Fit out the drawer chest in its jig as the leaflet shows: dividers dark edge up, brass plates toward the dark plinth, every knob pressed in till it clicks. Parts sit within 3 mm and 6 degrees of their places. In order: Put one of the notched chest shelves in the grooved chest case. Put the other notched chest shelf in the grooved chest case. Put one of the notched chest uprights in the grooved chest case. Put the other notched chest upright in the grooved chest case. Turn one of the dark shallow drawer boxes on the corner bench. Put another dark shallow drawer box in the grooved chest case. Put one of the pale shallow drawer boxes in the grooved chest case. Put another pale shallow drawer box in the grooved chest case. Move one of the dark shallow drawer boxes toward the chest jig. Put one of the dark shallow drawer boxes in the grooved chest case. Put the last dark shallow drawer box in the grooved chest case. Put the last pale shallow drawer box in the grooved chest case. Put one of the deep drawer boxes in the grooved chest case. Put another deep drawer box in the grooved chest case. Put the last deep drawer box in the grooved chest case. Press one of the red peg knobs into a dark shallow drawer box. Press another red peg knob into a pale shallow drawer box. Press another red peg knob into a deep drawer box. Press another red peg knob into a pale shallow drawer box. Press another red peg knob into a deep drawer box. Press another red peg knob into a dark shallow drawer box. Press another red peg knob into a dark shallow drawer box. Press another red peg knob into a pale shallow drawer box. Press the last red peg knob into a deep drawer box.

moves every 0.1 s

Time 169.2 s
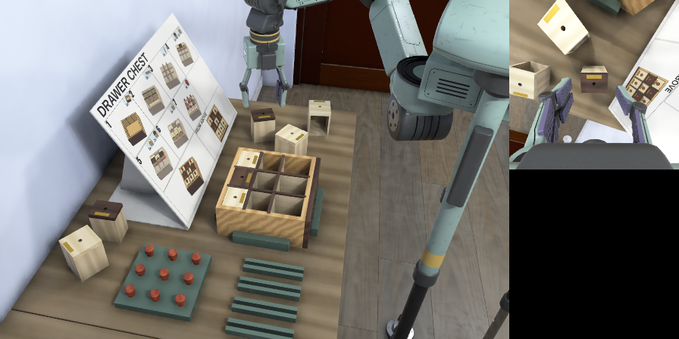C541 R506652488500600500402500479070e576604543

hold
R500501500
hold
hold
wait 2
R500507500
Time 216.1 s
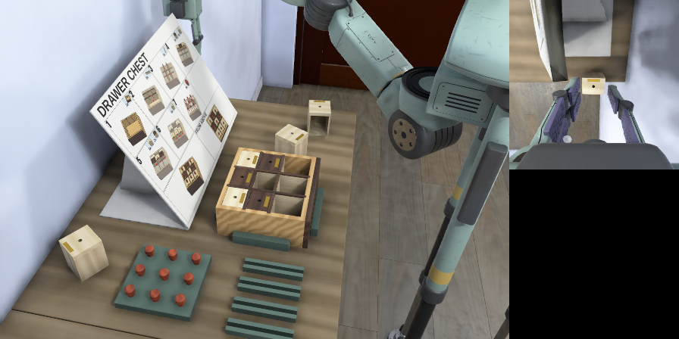C541 R455645533498600493402500520048e542606519

R502527508507502498500
R501519505505501499500
R501509502
hold
hold
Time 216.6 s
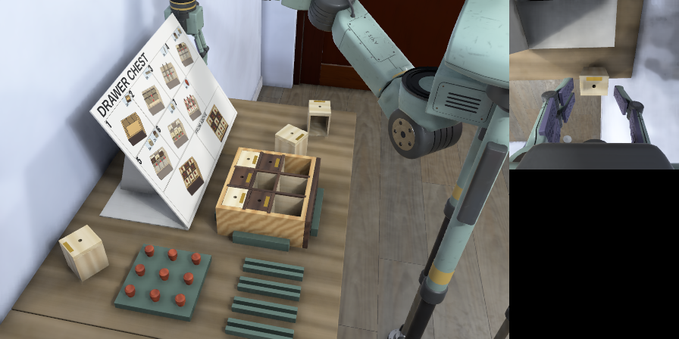C541 R456653535500600500402500522064e544608521

hold
R500506500
R500513500
R500516501
R500512500
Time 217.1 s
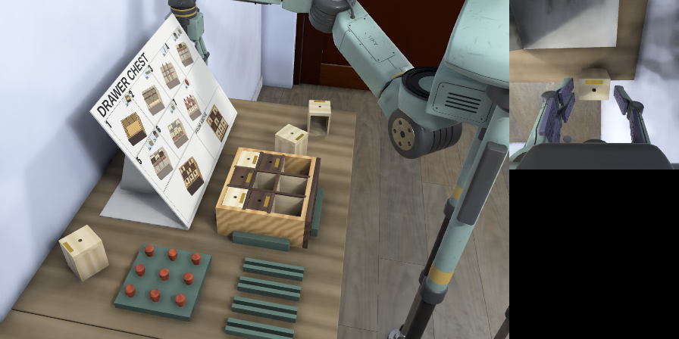C541 R456658535500600500402500522064e545609522

R500506500
hold
hold
R500500500500501500477
hold
hold
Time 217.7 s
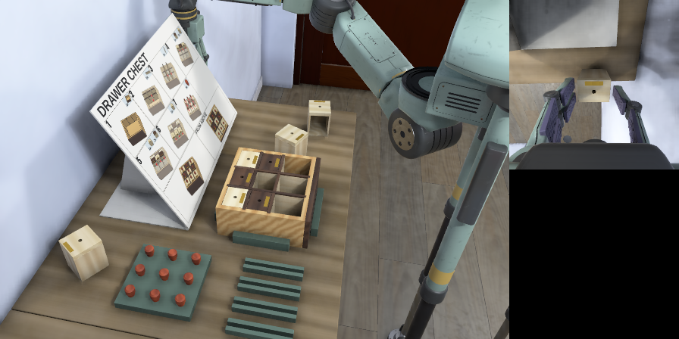C541 R456659535500600500403500523058e545610523

hold
hold
hold
hold
hold
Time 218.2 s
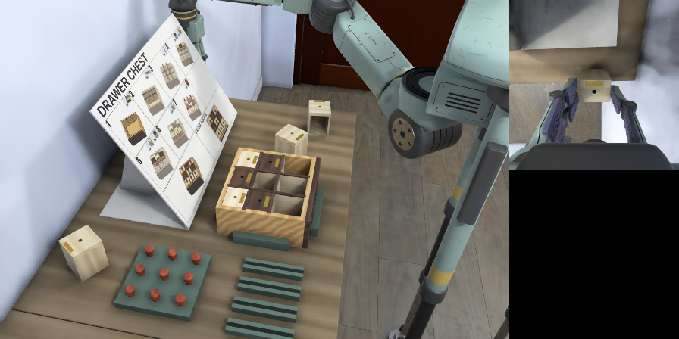C541 R456659535500600500403500523051e545610523

R500496500
R500490500
R500481500
R499475500
R500475500
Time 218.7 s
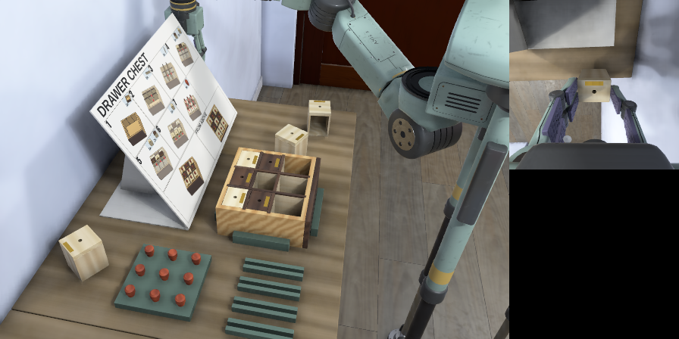C541 R456652535500600500403500523051e544608521

R500482500
R500490500
hold
hold
R500500500
hold
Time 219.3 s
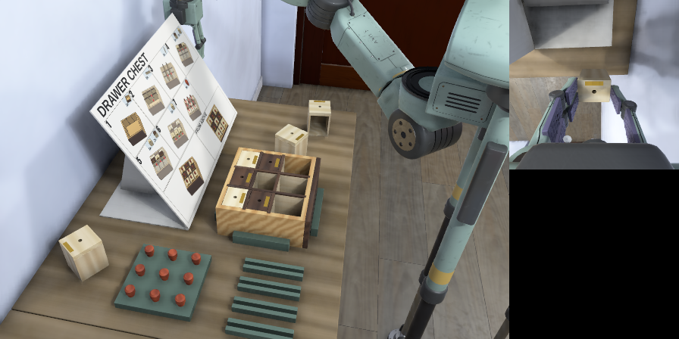C541 R456647535500600500403500523051e543606519

R507499499
R518498498
R534497496e537495518
R548495494e551498523
R560495493e559503525
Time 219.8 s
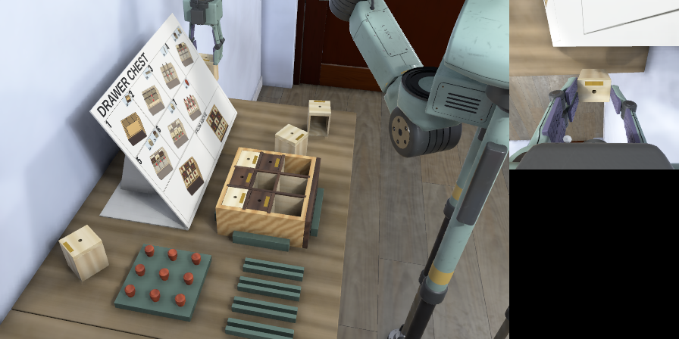C541 R472646533499600501403499523051e557604525

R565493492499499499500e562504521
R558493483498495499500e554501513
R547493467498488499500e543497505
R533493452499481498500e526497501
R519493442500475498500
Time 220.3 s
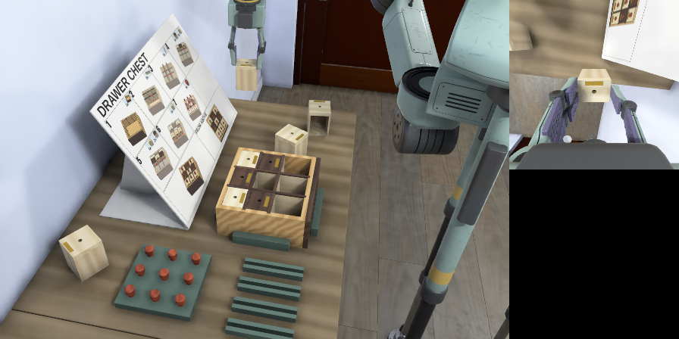C541 R496643518499600501400499503051e583604531

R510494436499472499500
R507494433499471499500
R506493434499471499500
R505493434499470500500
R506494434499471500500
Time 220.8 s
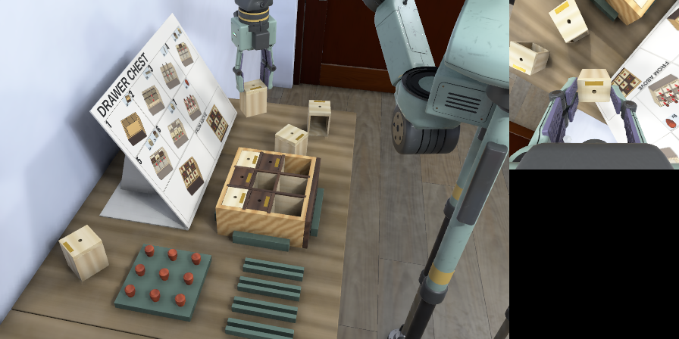C541 R500640485500600501411500454051e577601530

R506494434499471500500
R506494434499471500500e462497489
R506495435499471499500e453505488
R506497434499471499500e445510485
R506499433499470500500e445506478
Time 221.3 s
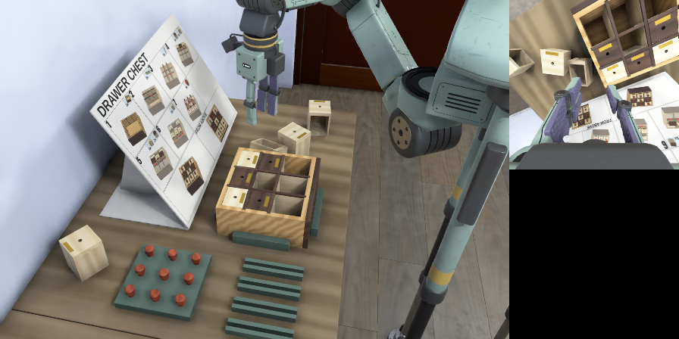C541 R504637451500600501446500416041e556601523

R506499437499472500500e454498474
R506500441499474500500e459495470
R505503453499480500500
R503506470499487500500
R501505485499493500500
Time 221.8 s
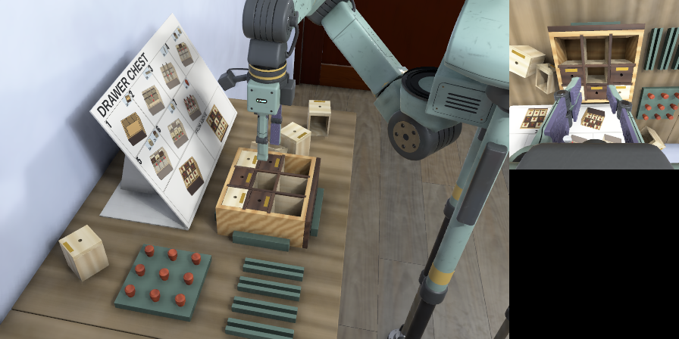C541 R507639427500600500479500402041e537599510

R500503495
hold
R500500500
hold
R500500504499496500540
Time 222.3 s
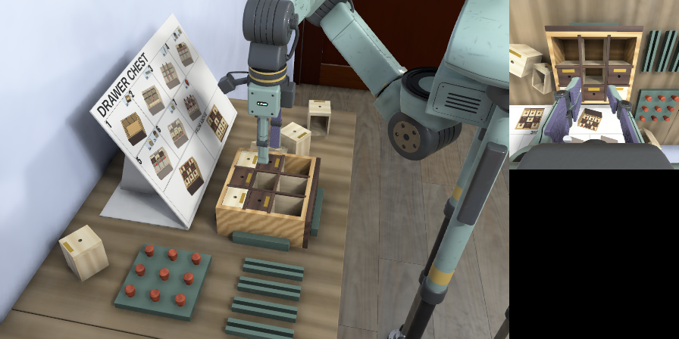C541 R507639427500600500481500402041e536600510

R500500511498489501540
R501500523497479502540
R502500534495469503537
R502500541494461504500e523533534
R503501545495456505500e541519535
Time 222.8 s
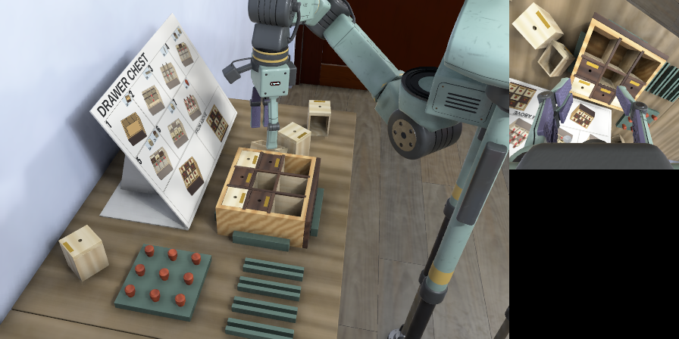C541 R507639442497599490531492405076e541613521

R504500548495454507500e552512533
R504500548495454508500e554512529
R502504542496460508500e549510522
R502512531497470507500e540508515
R502520519499481504500e528508510
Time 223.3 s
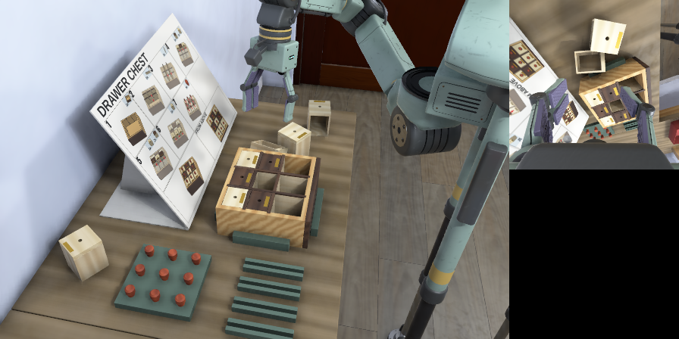C541 R509642462494598479584494446083e566619535

R500524509500491502500e515510507
R500526502
R500526499
R500525499
R500520500
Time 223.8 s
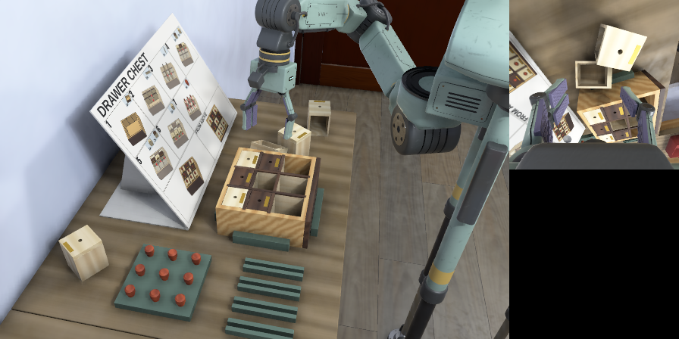C541 R509655464494598480586495450084e570626538

R500514500
hold
hold
hold
R500507499
R499514497
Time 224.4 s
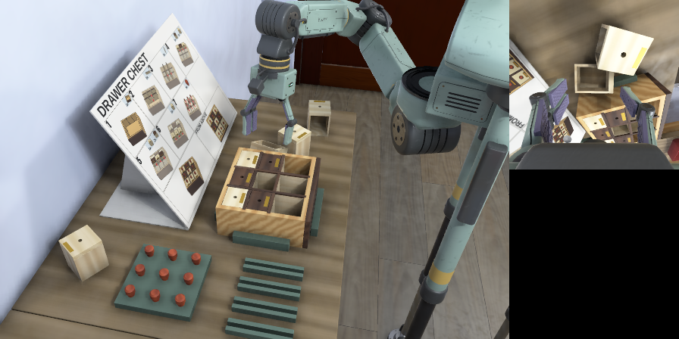C541 R509659463494598480586495450083e571628538

R499518496
R498518496
R499515497
R499513497
R500507498
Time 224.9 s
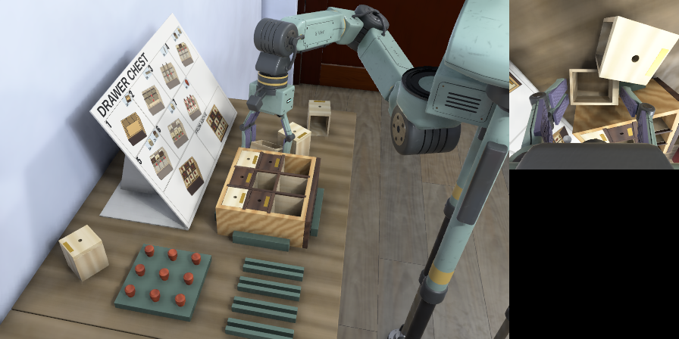C541 R508667462494598480586495450084e570632539

hold
hold
R500499500500500500476
hold
R500500500
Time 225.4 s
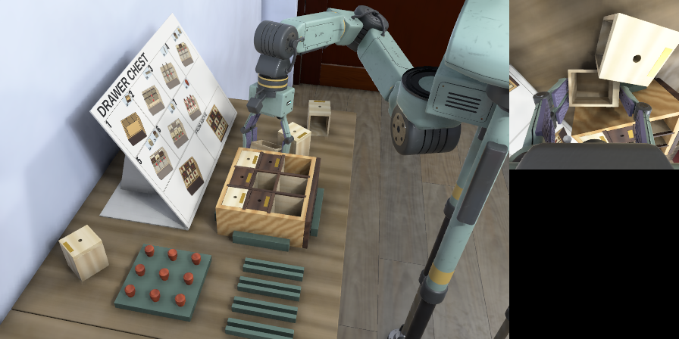C541 R508668461494598480586495450074e570632539

hold
hold
hold
hold
hold
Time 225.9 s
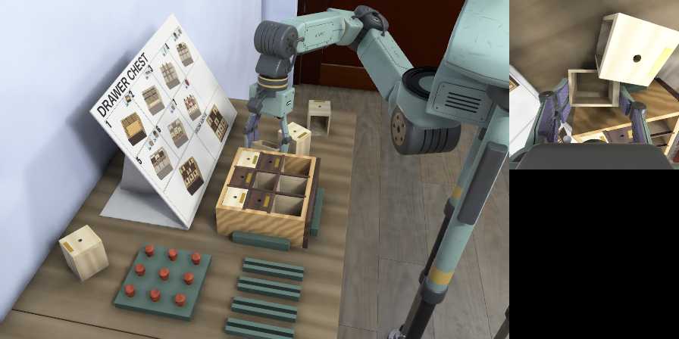C541 R508668461494598480586495450069e570632539

R500499500
R500492500
R500484500
R500482500
R500485500
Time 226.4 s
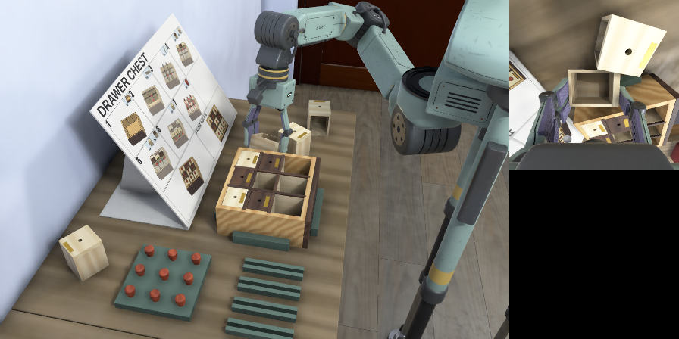C541 R508662461494598480586495450069e569629538

R500491500
R500496500
hold
hold
R500489500
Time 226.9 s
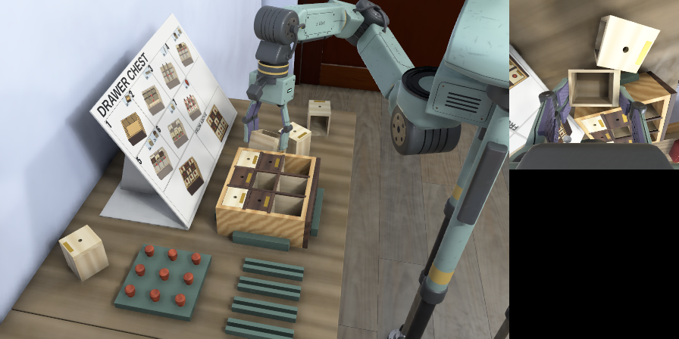C541 R508660461494598480586495450069e569628538

R500477501
R499466503503495501500
R497464508506487502500e493477492
R494474518513473505500e498473491
R491490526519460507500e503476493
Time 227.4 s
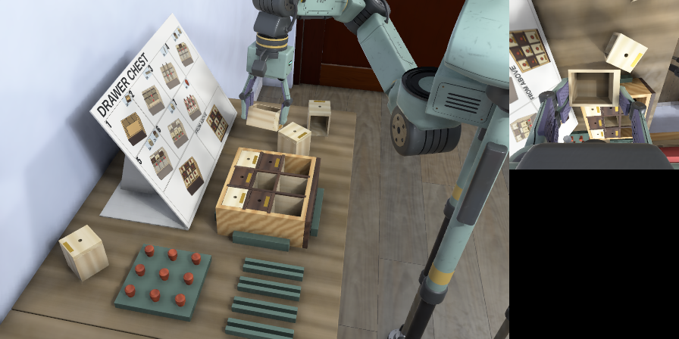C541 R506646467493599490597504475069e567618535

R490498531523453506500e502481494
R490500531523453503500e503483494
R491505529522456500500e504486495
R492511525520462498500e502494498
R495518516513477498500e499505502
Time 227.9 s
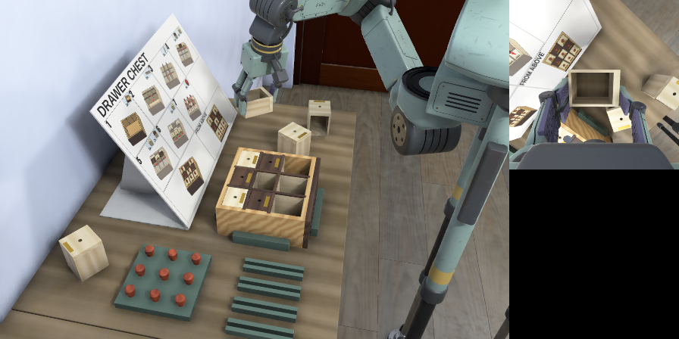C541 R501648481487597520587502550069e569611533

R498524506506491499500
R500527501
R500527500
R500527500
R500526500
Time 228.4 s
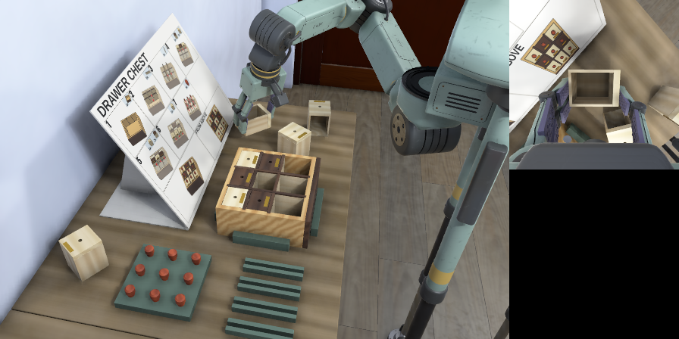C541 R501662482487597522585500553069e568617535

R500523500
R500518500
R500510500
hold
hold
R500503500
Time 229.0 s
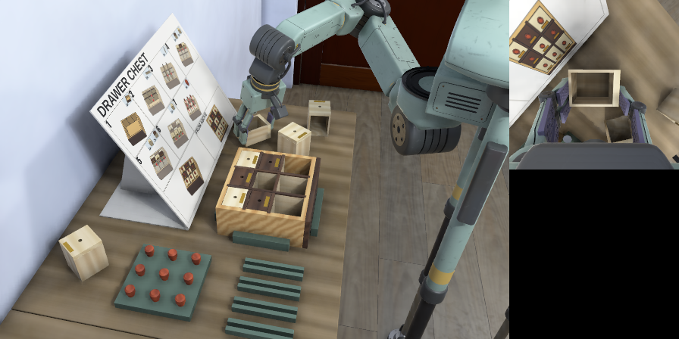C541 R501668482487597522585500553069e568620536

R500507500
R500508500
R500506500
hold
R500501499
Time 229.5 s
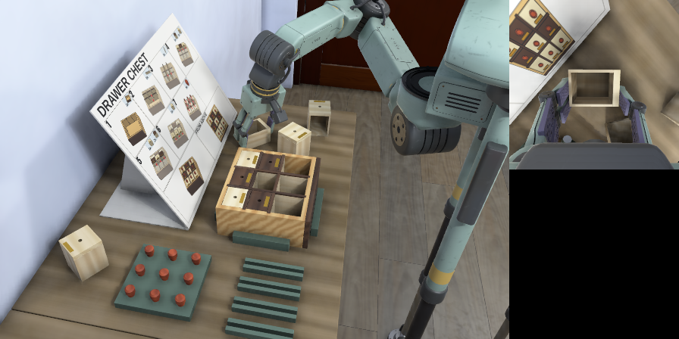C541 R501671482487597522585500553069e568622536

hold
hold
R500500500499500500515
hold
hold
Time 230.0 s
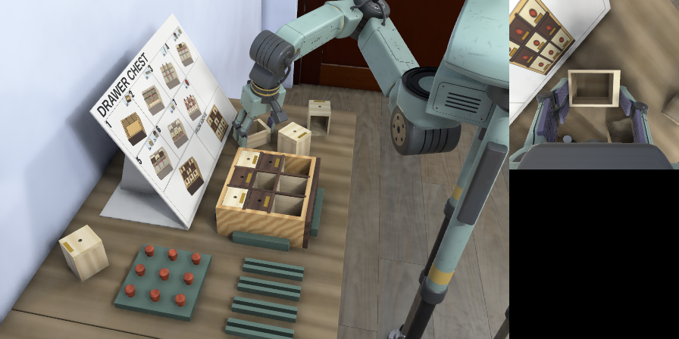C541 R501671482486597521585500553075e568622536

hold
hold
hold
R501499500
R502491498
R503481496
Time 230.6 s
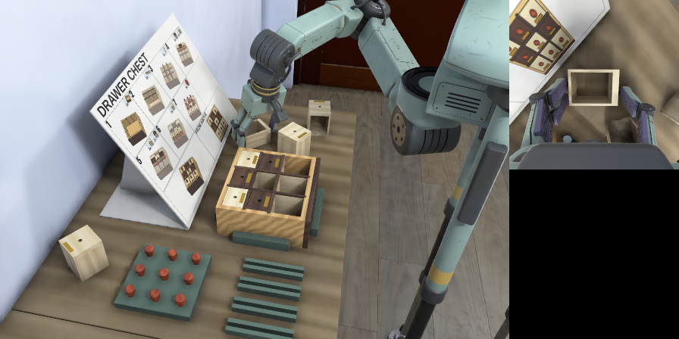C541 R502670481486597521585500553084e569621536

R503471496
R502465497
R501459498
R502458502498500499500
R507470512491500494500e518490500
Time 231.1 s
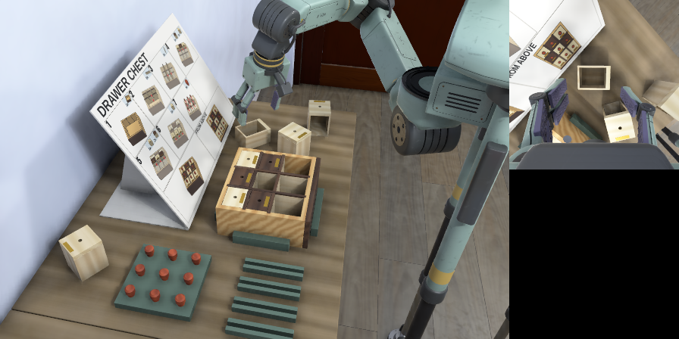C541 R503652480487597520585501553084e569613534

R512483522485500490500e528500505
R511494523485500490500e527502505
R508499517489500493500e521498502
R504500509494500496500e512496500
hold
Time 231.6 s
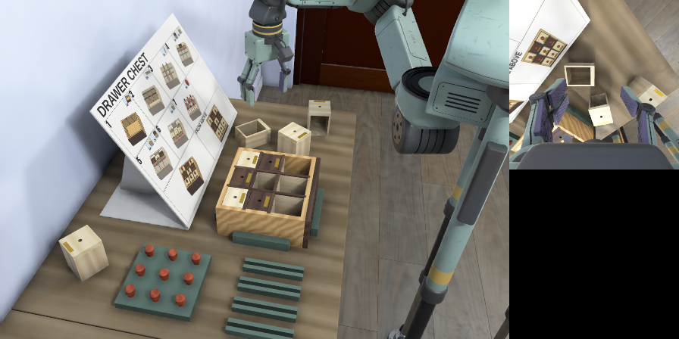C541 R507647489500600500585500553084e580612535

hold
hold
hold
R501500500498509503482
R502500501495520507500
